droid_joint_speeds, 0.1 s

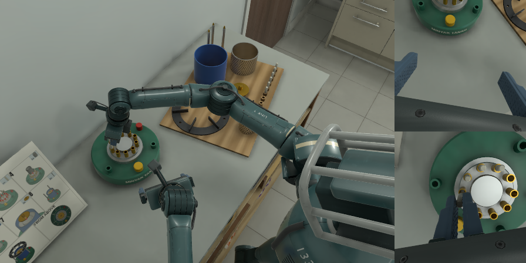R joints 97 37 -92 52 89 -82 17, 652 -341 171, 24 0 -97, -4 -100 -1, 9. L joints 103 12 -86 94 -91 57 -159, 462 -142 260, 27 -59 -76, -91 -42 1, 110. Torso joints 377. Base. Camera 358 297 1127, 2 -59 -81, -100 -6 2

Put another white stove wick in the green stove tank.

[0.09, 0.00, -0.52, 0.11, 0.21, 0.29, 0.09, 1.00, 0.01, 0.00, 0.01, -0.01, 0.01, 0.01, -0.01, 0.00, -0.005, 0.000, 0.000, 0.00]
